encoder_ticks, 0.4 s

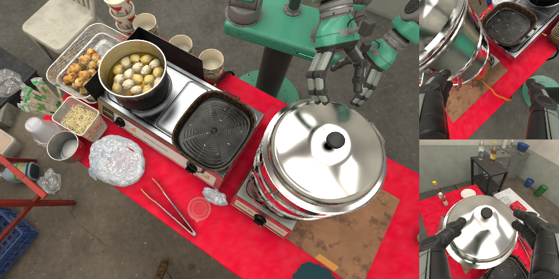R joints -6 8 -12 8 29 22 69, 688 199 629, 66 46 -59, 69 -69 23, 81, tips 0 -49 146, 12 50 146, -12 48 146. L joints 14 -3 15 27 -3 19 16, 497 258 413, 48 -34 -81, -80 -54 -24, 126, tips 0 75 145, 12 -74 147, -12 -74 147. Camera 1058 78 1135, -31 -17 -94, -40 92 -4
1976,2143,1914,2134,2381,2299,2831,81,0,-49,146,12,50,146,-12,48,146,2207,2010,2217,2358,2019,2266,2228,126,0,75,145,12,-74,147,-12,-74,147

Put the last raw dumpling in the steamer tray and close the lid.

1980,2139,1925,2122,2374,2321,2839,80,0,-49,146,12,48,146,-12,49,146,2207,2010,2217,2358,2019,2266,2228,126,0,75,145,12,-74,147,-12,-74,147
